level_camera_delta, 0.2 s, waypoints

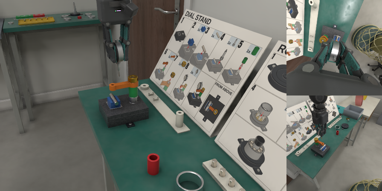R -73 247 705, 1 100 0, -92 1 -38, 21. Camera 460, 0 48 88, 100 1 0

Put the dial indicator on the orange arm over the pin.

R481518505501499501490
